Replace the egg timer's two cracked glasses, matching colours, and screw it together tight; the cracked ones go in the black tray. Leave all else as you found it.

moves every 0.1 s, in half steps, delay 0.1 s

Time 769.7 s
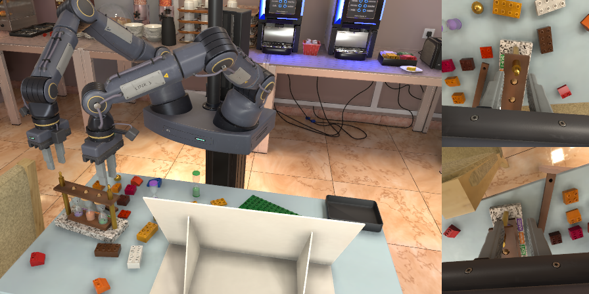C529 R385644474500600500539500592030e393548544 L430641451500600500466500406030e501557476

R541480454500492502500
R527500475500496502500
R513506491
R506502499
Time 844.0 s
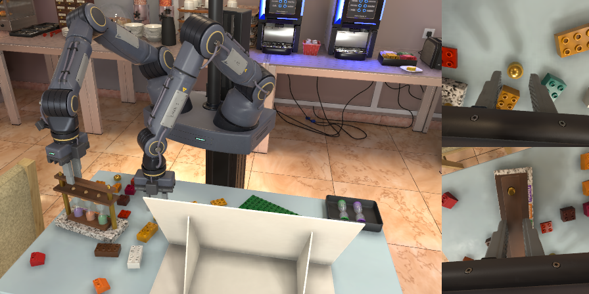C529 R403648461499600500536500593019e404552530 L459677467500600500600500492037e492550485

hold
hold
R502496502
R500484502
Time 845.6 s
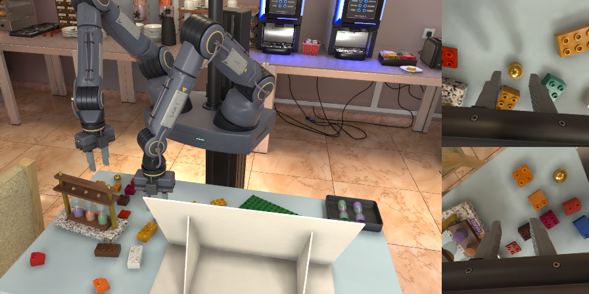C529 R410659497500600499563501578038e405538544 L459677467500600500600500492037e492550485

R519562583502518498500
R517560580502516500500
R514554572500514500500
R514542558500512500500
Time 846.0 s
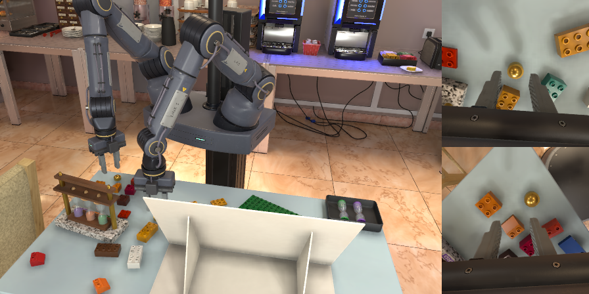C529 R413673513500600500572500569038e407539540 L459677467500600500600500492037e492550485

R508524537500508500500
R504510519
hold
hold
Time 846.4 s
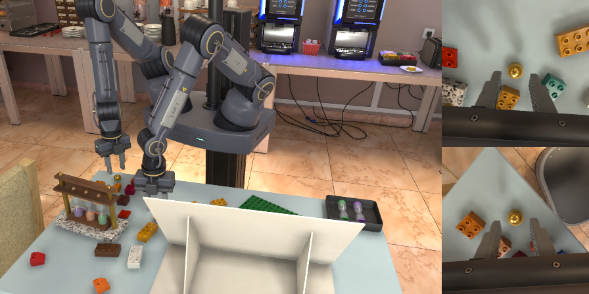C529 R415677520500600500576500565038e411542535 L459677467500600500600500492037e492550485

hold
R500514500 L502512500
R500528500 L502528500
R500538500 L502538500
R502536502 L500538500
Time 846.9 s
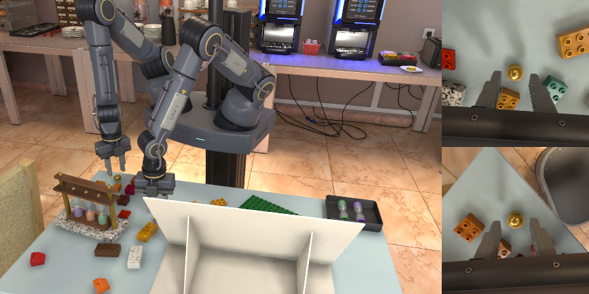C529 R414680520500600500576500566038e411544532 L459680467500600500600500492037e491552485

R502526502 L500526500
R502512500500500500462 L502512502500500500462
hold
hold
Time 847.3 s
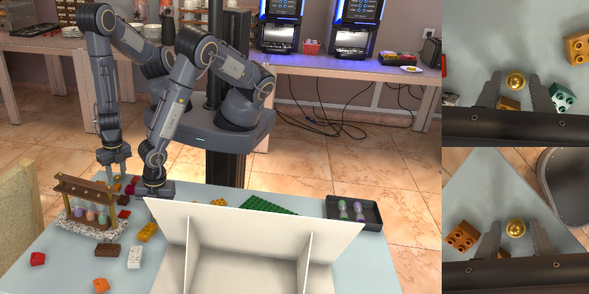C529 R414686520500600500576500566038e413549527 L459686466500600500600500492037e489557483

hold
hold
hold
R502496502 L500496500
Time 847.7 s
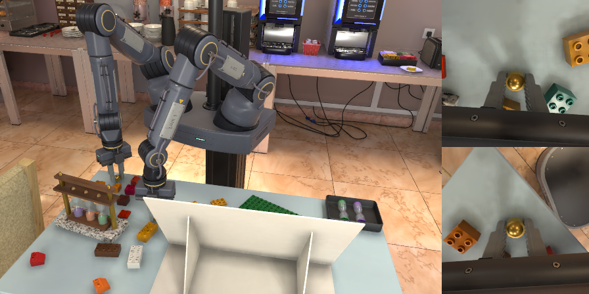C529 R414686520500600500576500566024e412549527 L459686466500600500600500492024e489557483

R500486502 L500484500500496502500
R500468500 L500468502500490502500
R495444487500490500500 L498444502500468500500
R489424473500480500500 L496422498500442498500e515448532
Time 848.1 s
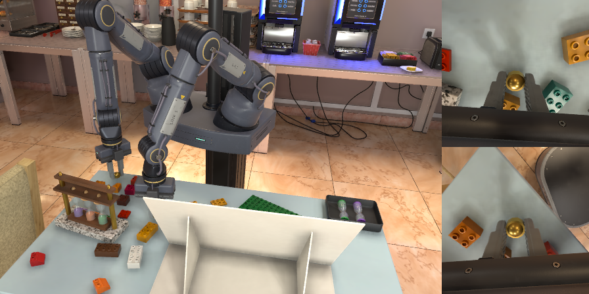C529 R414682520500600500575500566024e412547530 L458682466500600500600500498024e490554484

R481416454498468500500 L487408493500422500500e514444542
R476420441500460500500e465472565 L479404488500410500500e507448547
R471426432500452500500 L469408485500406500500e497458550
R472434426500448500500 L464416480500408500500e489472545
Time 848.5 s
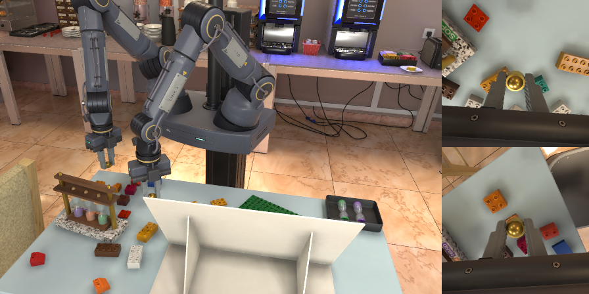C529 R410665509500600500557500582024e404538545 L455663464500600500585500553024e492543493

R468438422500444500500 L456422477500406500500e479484542
R468442422500446500500 L452430475500408500500e474496535
R468442422498444500500 L447434472498406500500e467506529
R469444420498442500500 L445440470498406500500e461516524
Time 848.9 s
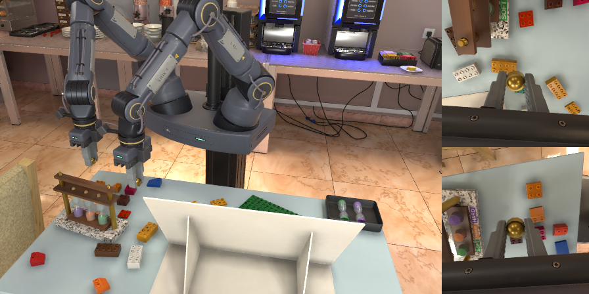C529 R403652493500600501520499598024e399539549 L445647459500600500532500595024e489539502

R467444420500442502500 L441444467500408500500
R467446420500442502500 L441452467500414500500
R470448422500444500500 L452462475500432500500
R472452428498450500500 L470476483500454500500
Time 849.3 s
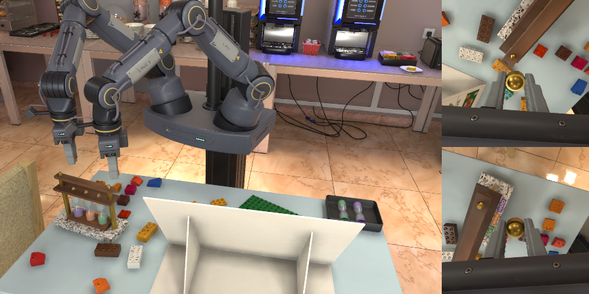C529 R396641475500600500478500598024e396544545 L433636452500600500469500595024e481543506

R480464447498462500500 L487488493500476502500
R490476467498476502500 L498496498
R496488483500488502500
hold
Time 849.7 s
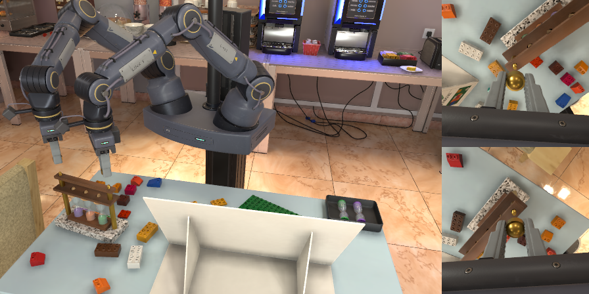C529 R392634465500600500455500589024e395550540 L430634450500600500455500589024e478546506

hold
hold
R502510502 L504510500
R504522502 L504522500
R504530504 L502530502
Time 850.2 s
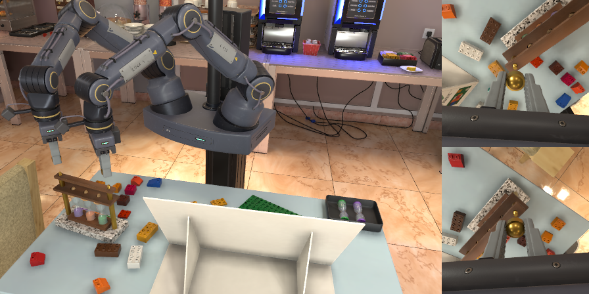C529 R392634465500600500455500589024e395550539 L430634450500600500455500589024e478546505

R502530502 L502530502498500500500
R502526502 L504528502
R502518502 L504520500
R502512502 L502514500
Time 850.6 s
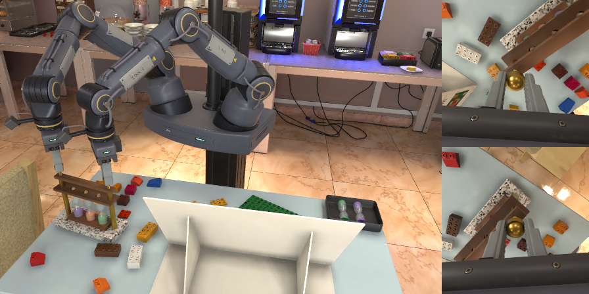C529 R392642465500600500455500589024e394553538 L430641451500600500455500589024e476548505

R502510500 L502510502
R502510500 L502510502
R502510502 L502510502
R502506502
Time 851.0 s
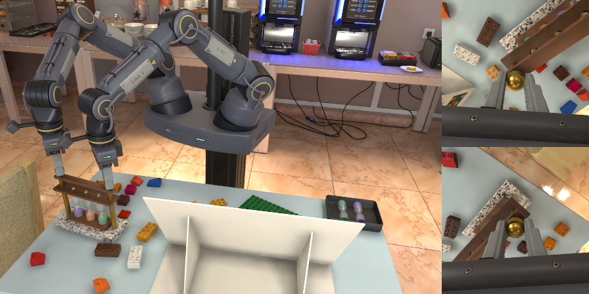C529 R392644465500600500455500589024e394554537 L430644451500600499455500589024e476549504

hold
hold
R502502502500526500500 L502502500500526500500
R502502502500556500500 L502502500500556500500
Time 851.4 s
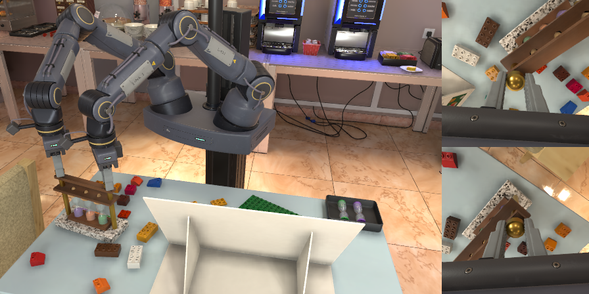C529 R392645465500600500455500589024e394554537 L430645451500600500455500589024e475550504

R502502502502584500500 L502502500500584500500
R502502502500604500500 L502502500500604500500
R502502502500612500500 L502502500500612500500
R502502502500616500500 L502502500500616500500
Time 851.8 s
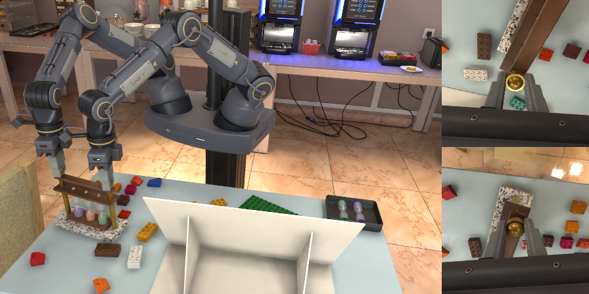C529 R392645465500600500498500600024e397552536 L430645451500600500498500600024e478549501

R502502500500616500500 L502502500500616500500
R502502500500616500500 L502502500500616500500
R502502500500616500500 L502502500500614500500
R502502500500618500500 L502502500500616500500
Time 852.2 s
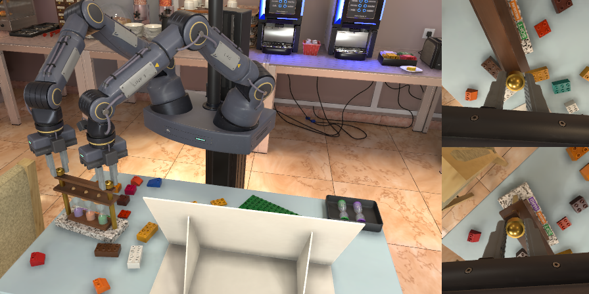C529 R392645465500600500579500561024e402549534 L430645451500600500579500561024e483549495

R502502500500618500500 L502502500500618500500
R502500500500614500500 L502502500500616500500
R502500500500616500500 L502502500500618500500
R502500500500618500500 L502502500500616500500
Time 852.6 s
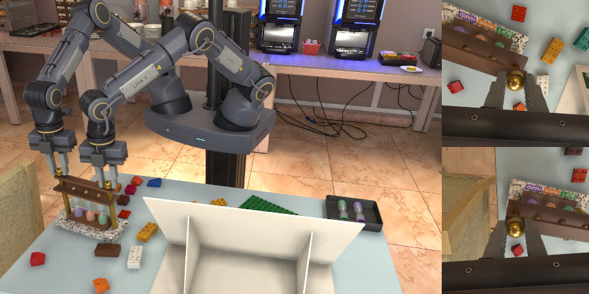C529 R392645465500600500598500482024e408547531 L430645451500600500598500482024e487550490

R500500500500616500500 L500500500500616500500
R500500502500614500500 L500500500500616500500
R500500502500612500500 L500500500500614500500
R500500502500614500500 L500500500500616500500
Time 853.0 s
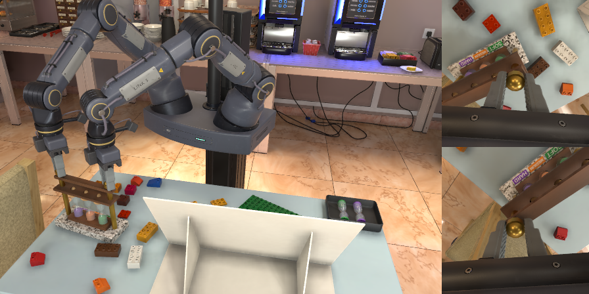C529 R392645465500600500552500415024e414546529 L430645451500600500552500415024e491551485

R500500502500614502500 L500500500500616500500
R500500502500616502500 L500500500500618500500
R500500502500616500500 L500500500500616500500
R500500502500614500500 L500500500500616500500
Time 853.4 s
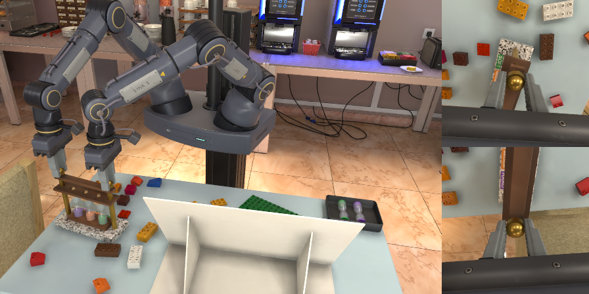C529 R392645465500600500472500404024e421546526 L430645451500600500472500404024e495554481

R502500502500614502500 L500500500500616500500
R502500502500614502500 L502500502500616500500
R502500502500614500500 L502500502500614500500
R502500502500612500500 L502500502500612500500
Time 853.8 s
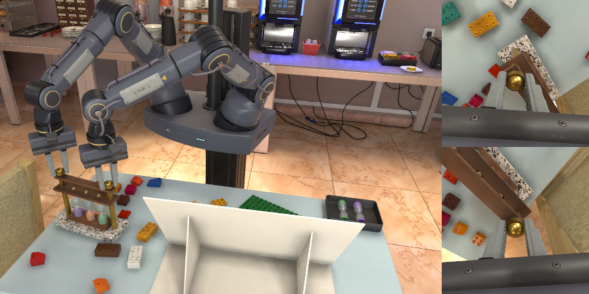C529 R392645465500600500410500456024e428547523 L430645450500600500410500456024e498557477

R502500502500594502500 L502500502500594500500
R502500502500572500500 L502500502500574500500
R502500502500540500500 L502500502500540500500
L502500502500514500500
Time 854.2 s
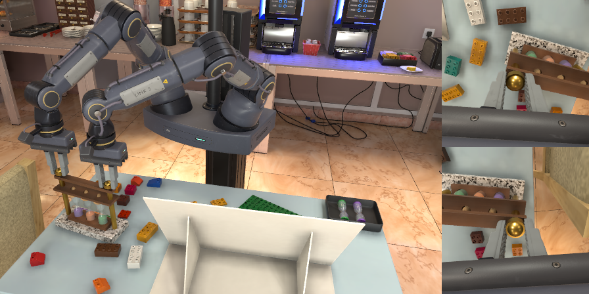C529 R392645465500600500403500524024e433549521 L430645450500600500403500524024e500559475

hold
hold
R502500502500500500512 L502500502500500500511
hold
hold
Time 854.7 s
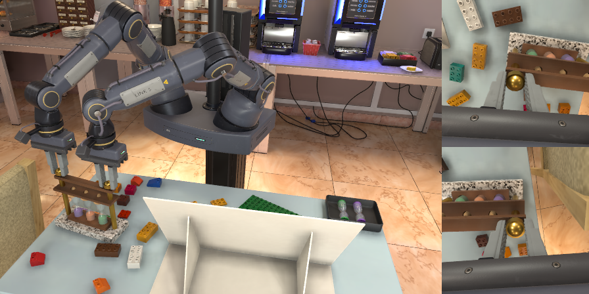C529 R392645465500600500405500530024e434549521 L430645450500600500405500530024e500560474

hold
hold
hold
R500498502500482500500 L500498500500484500500
R500498502500454500500 L500498500500454500500e496502502
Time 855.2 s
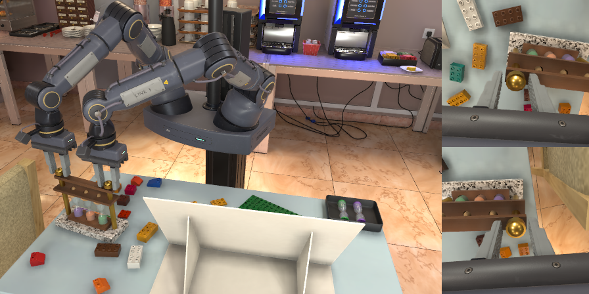C529 R392645465500600500405500530036e434549520 L430645451500600500405500530035e500560474

R500498502500424500500 L500498502500424500500
R502498502500402500500 L502498502500402500500
R502498502500390500500 L502498502500390500500
R500498502500384500500 L502498502500384500500
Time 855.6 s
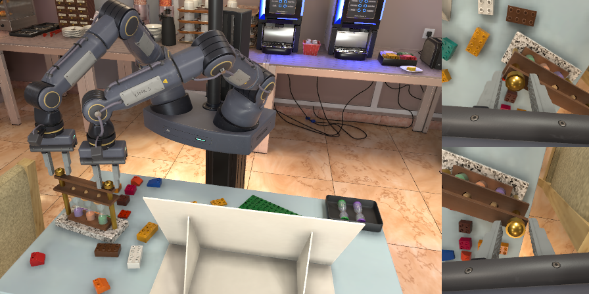C529 R392645465500600500402500482036e430548522 L430645450500600500402500482035e499558476

R500498502500386500500 L502498502500386500500
R500498502498386500500 L500498502498384500500
R502500502500386500500 L502498502500384500500
R502498500500386500500 L500498502500386500500
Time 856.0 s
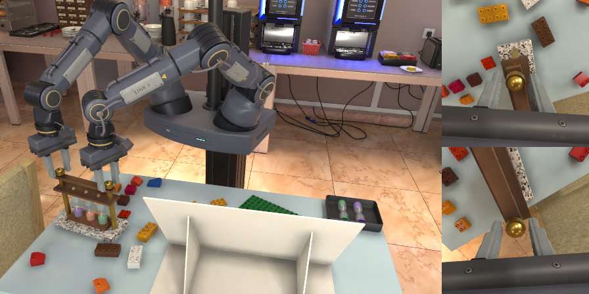C529 R392645465500600500448500415036e423546525 L430645450500600500448500415035e496555480

R502498500500386500500 L502500500500386500500
R500498502500384500500 L502500500500384500500
R502498502500386500500 L502498502500386500500
R502498502500384500500 L500498502500384500500
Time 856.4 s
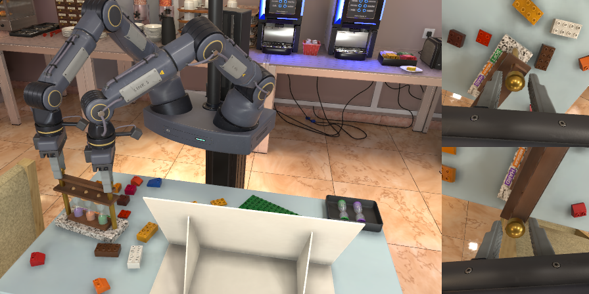C529 R392645465500600500528500404036e416546528 L430646450500600500528500404035e492552484

R502500502500386500500 L502498502500386500500
R500500502500384500500 L502498502500384500500
R502498500500386500500 L502498502500386500500e484496516
R502498500500386500500 L502500500500386500500
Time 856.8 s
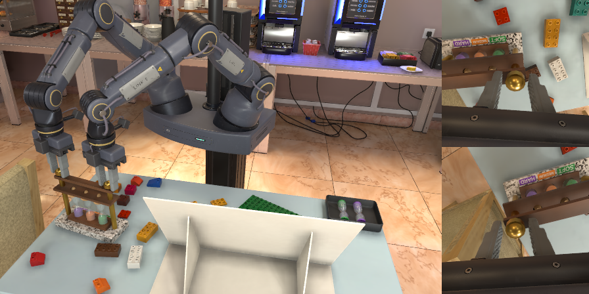C529 R392646465500600500590500457036e410547531 L430645451500600500590500457035e488550489

R502498500500384500500 L502500500500384500500
R502498502500384500500 L502498502498386500500
R502498502500386500500 L502498502498386500500
R502498502500384500500 L502498502500384500500
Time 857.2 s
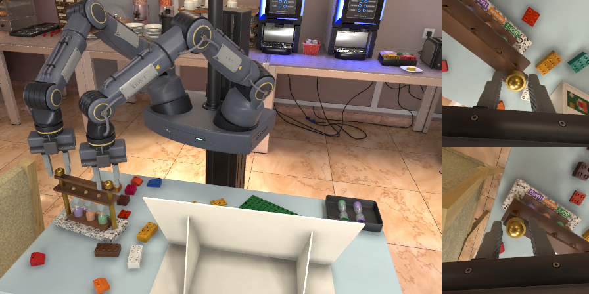C529 R392645465500600500593500537036e404549533 L430645450500600500593500536035e484549493

R502500500500388500500 L502498500500386502500
R502500500500384500500 L502498500500384500500
R502498502500384500500 L502500502500384500500
R502498502498386500500 L502500502500386500500
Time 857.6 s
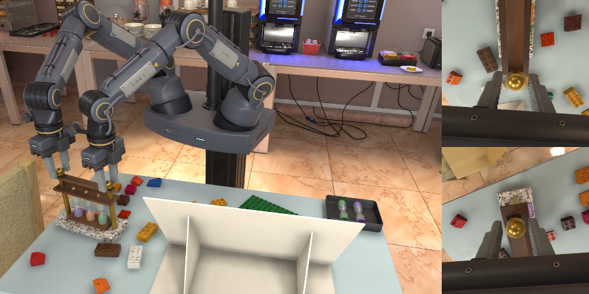C529 R392645465500600500535500594036e398551535 L430645450500600500535500594035e480549499

R502498502498396500465 L502498502498396500465
R502500502500408500500 L502498500498408500500
R502500500500436500500 L502498500500436500500
R502498500500470500500 L502498500500470502500
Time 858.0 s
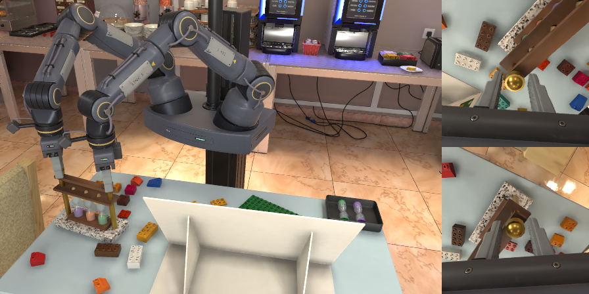C529 R392645465500600500461500592036e394554537 L430645451500600500461501592028e475550504

R502498500500508502500 L502498502500510500500
R502498500500542502500 L502498500500546500500
R502498500500572500500 L502500500500576500500
R502498500500598500500 L502500500500600500500
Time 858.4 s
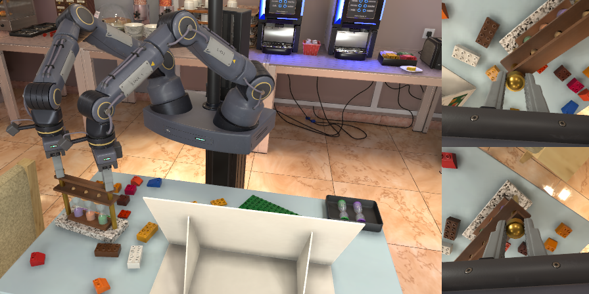C529 R392646465500600500455500590023e394554537 L430645451501600500456500590024e475550504

R502498500500610500500 L502500500500610500500
R502498500500614500500 L502500500500614500500
R502498500500614500500 L502500500500614500500
R502498500500616500500 L502500500500616500500
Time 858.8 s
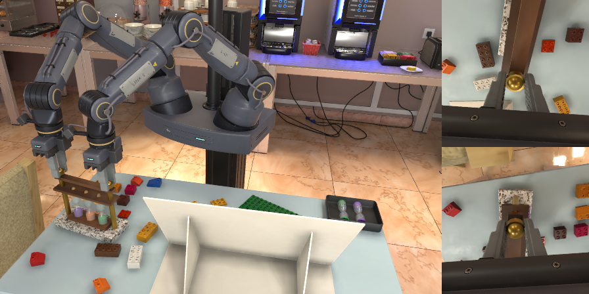C529 R392646465500600500534500594023e398551535 L430645451500600499536501593024e480549499

R502498500500616500500 L502500500500614500500
R502498500500614500500 L502500500500614500500
R502498500500614500500 L502500500500614498500
R502498500500616500500 L502500500500616498500
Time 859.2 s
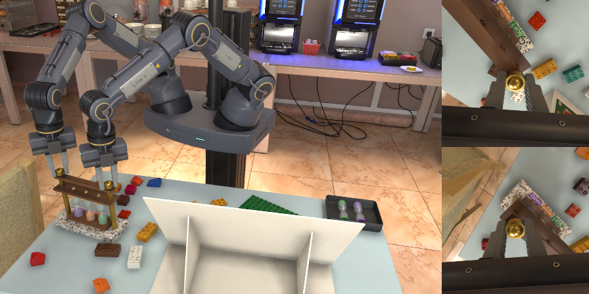C529 R392646465500600500592500538023e404549533 L430645451500600500593501536024e484549494

R502498500500614500500 L502500500500612498500
R502498500500616500500 L502500500500616498500
R502498500500614500500 L502500500500614498500
R502498500500616500500 L502500500498616498500
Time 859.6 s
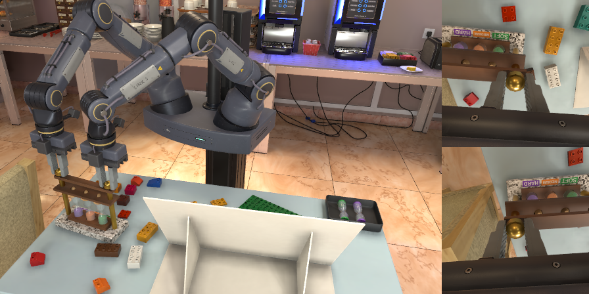C529 R392646465500600500590500456023e410547530 L430645451500600500589500455024e489550489

R502498500500614500500 L502500500498614500500
R500498500498616500500 L502500500498616500500
R500498500500614500500 L500500500498616500500
R500498500500614500500 L500500500498614500500
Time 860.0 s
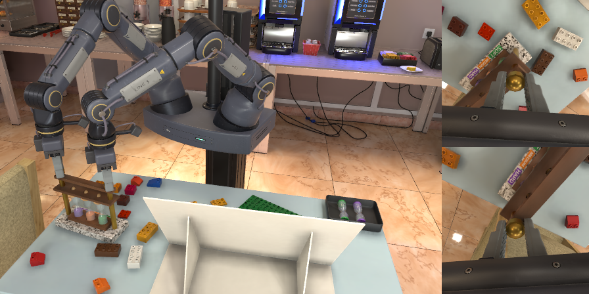C529 R392646465500600500528500404023e417546528 L430646451500600500526500404024e493552484

R500498500498616500500 L500500500498616500500
R500498502498614500500 L500500502498614500500
R500498502500616500500 L500500502498616500500
R500498502500616500500 L502500502498616500500
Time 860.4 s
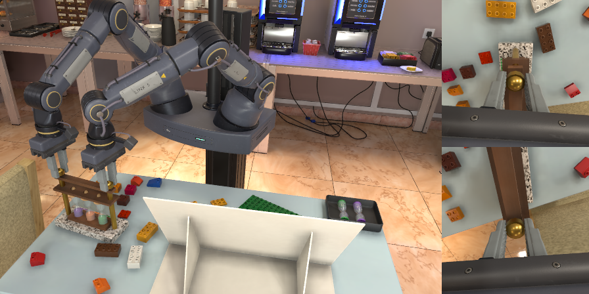C529 R392646465500600500448500414023e423546525 L430646450500600500447500415024e496555480

R502498502500616500500 L502500502498616500500e517522478
R502498502500616500500 L502500502500616500500
R502498502500606500512 L502500502500606500511
R502498502500590500500 L502500502500594500500
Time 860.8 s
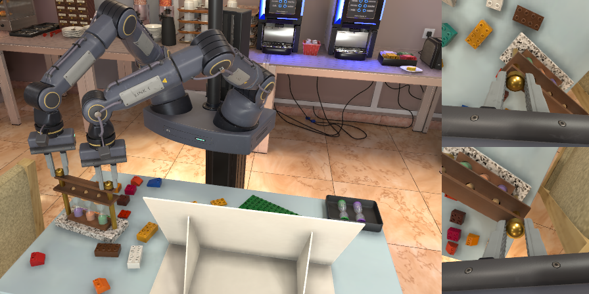C529 R392646465500600500402500481023e430548522 L430646450500600500402500482024e499559475

R502498502500560500500 L502500502500562500500
R502498502500528500500 L502500502500530500500
hold
hold
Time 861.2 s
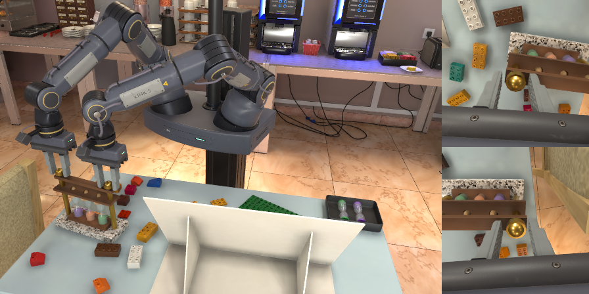C529 R392646465500600500404500527035e434549520 L430646450500600500404500529035e500561474

hold
hold
R500498502500472502500 L500498502500470502500
R500498502500440502500 L502498502500436502500
R500498502500412500500 L502498502500408500500
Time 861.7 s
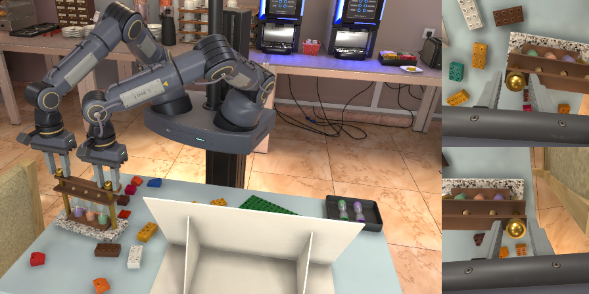C529 R392646465500600500402500520035e433549520 L430646450500600500403500523035e500560474

R502498502500394498500 L500498502500394500500
R502498502500386500500 L500498502500386500500
R502498502500386500500 L502498502500386500500
R502498502500384500500 L502498500500384500500
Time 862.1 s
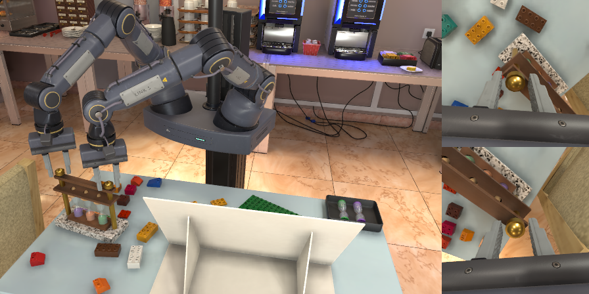C529 R392646465500600500408500461035e427547523 L430646450500600500407500462035e498557477

R500498500500384500500 L502498502500384500500
R500500502500384500500 L500498502500384500500
R500498502500388500500 L502498502500388500500
R502498502500384500500 L502498502500384500500
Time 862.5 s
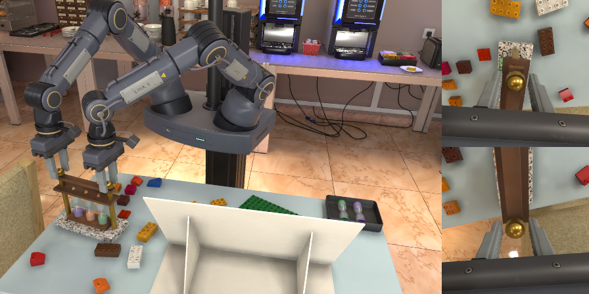C529 R392646465500600500477500403035e421546526 L430646451500600500476500403035e495554481

R502498502500386500500 L502498502500384500500
R502498502500384500500 L502498500500384500500
R502498502500388500500 L500498500500388500500e484498514
R502500500500386500500 L500498502500386500500
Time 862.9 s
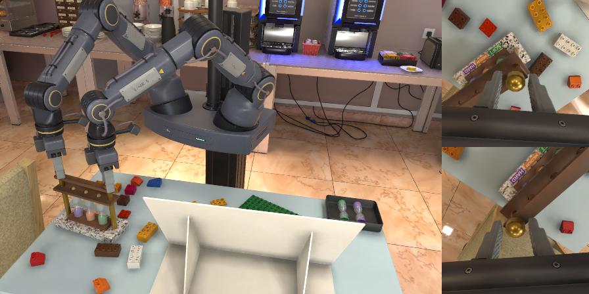C529 R392646465500600500558500418035e414546529 L430646450500600500556500417035e491551486

R502500500500384500500 L502500502500384500500
R502498502500386500500 L502500502500386500500
R502498502500386500500 L502500502500384500500
R500498502500386500500 L502498502500386500500
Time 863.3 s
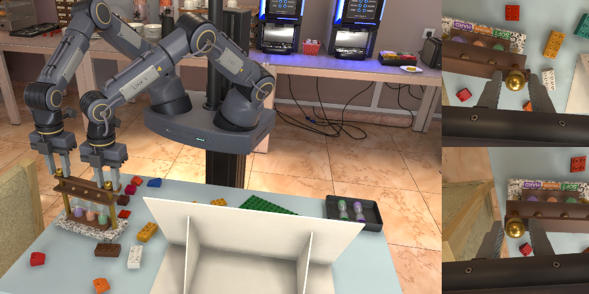C529 R392646465500600500599500488035e407547532 L430646450500600500599500486035e487550490

R500498500500384500500 L502498502500384500500
R502498502500386500500 L502498500500386500500
R504498502500386500500 L502498500498386500500
R502498502500386502500 L502498502498386500500
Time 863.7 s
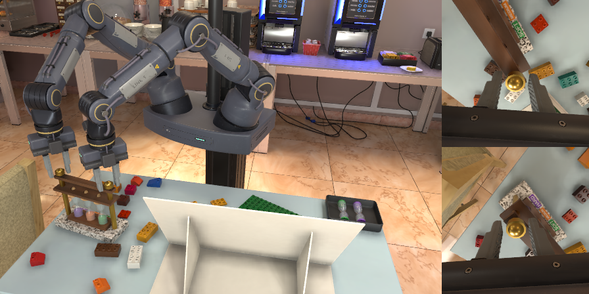C529 R392646465500600500576500565035e401550534 L430646451500600500577500564035e483549495

R502498500500384502500 L502498502500384502500
R502500500500384500500 L502500500500386502500
R502500500500390500465 L502500500500390500465
R502498502500402500500 L502498502500400500500
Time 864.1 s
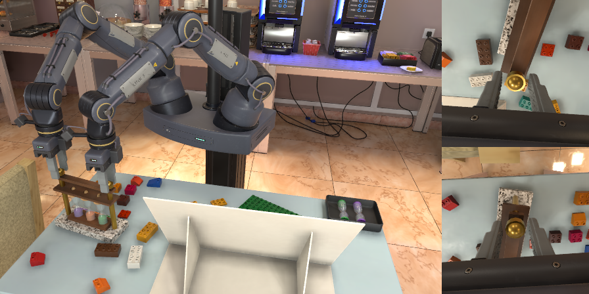C529 R392646465500600500514500599035e397553536 L430646450500600500515500599035e478549501

R504498502500422500500 L502498502500420500500
R502498502500456500500 L502498502500454500500
R502500500500486500500 L502498500500486500500
R502498500500526500500 L502498500500528500500
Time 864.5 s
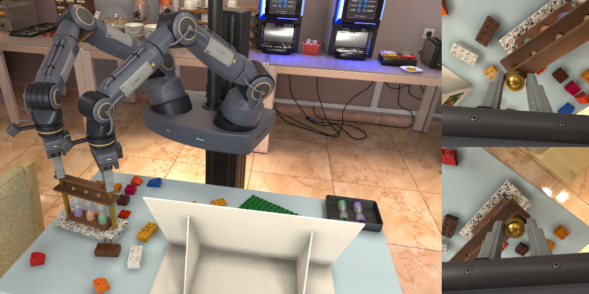C529 R392646465500600500450500586025e393555537 L430646451500600500450500587025e475550504

R502498500500558500500 L502498500500562500500
R502498500500586500500 L502498500500590500500
R502498500500604500500 L502498500500606500500
R502498500500612500500 L502498500500612500500
